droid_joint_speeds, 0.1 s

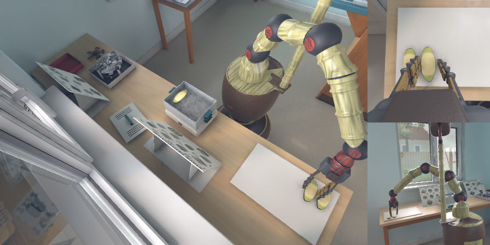R joints -71 26 31 72 -33 42 82, 362 646 783, 41 8 -91, 21 -98 1, 52. Torso joints 55. Base. Camera 851 485 1780, -25 -45 -86, -76 64 -11

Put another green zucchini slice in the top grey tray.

[0.00, 0.02, 0.01, -0.01, -0.01, -0.01, 0.01, 0.61, 0.000, 0.000, 0.000, 0.00]
